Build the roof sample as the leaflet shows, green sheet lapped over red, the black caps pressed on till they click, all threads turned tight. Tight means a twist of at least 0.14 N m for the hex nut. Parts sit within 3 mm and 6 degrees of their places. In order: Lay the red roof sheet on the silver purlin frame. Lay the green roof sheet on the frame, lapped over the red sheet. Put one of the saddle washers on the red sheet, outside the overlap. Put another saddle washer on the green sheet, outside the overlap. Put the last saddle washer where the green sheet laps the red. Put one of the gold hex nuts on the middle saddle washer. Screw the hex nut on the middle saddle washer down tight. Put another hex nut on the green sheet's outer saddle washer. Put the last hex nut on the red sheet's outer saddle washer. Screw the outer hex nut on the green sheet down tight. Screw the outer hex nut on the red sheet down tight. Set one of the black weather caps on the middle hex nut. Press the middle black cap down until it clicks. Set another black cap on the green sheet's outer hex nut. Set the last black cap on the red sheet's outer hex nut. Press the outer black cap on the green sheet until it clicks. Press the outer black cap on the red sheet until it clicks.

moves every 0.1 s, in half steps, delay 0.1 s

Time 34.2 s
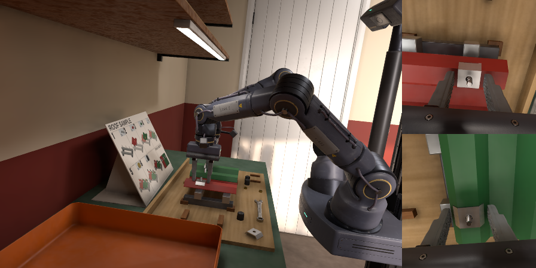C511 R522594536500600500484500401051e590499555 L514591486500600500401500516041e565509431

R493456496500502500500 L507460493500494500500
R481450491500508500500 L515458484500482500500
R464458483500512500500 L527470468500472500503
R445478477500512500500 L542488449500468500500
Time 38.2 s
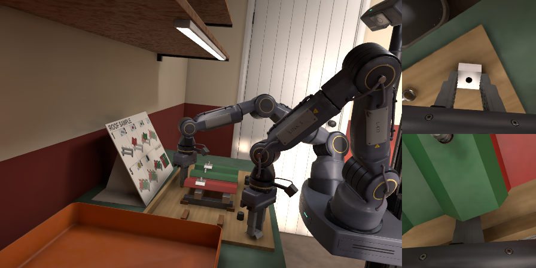C511 R497608520500600500455500411000e570526538 L553607436500600500431501428031e599490409

R504420501500440500500 L488442527500516500500
R504418504500422500500 L475446553500522500500
R506430511500414500500 L467452575500526500500e469508507
R512452522500410500500 L460456591500528500500
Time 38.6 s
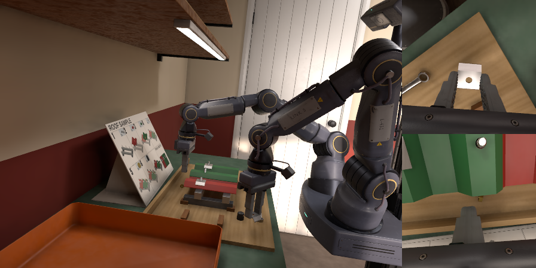C511 R497594520500600500489500401000e572521539 L551595441500600500424500435031e604487411

R518470530500410500500 L456458595500530500500
R529482543500408500500 L455460602500532500500
R536490555500408500500 L455466602500532500500
R541494565500408500500 L452476605500534500500
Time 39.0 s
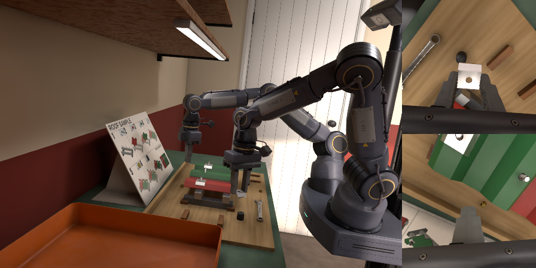C511 R501586527500600500559500419000e577513549 L540586464500600500410500456031e589492417

R541494565500412500500 L454484604501534501500
R543492566500412500500 L454488604501534501500
R544492567500410500500 L454490604500532503500
R543492569500408500500 L455490600500532503500
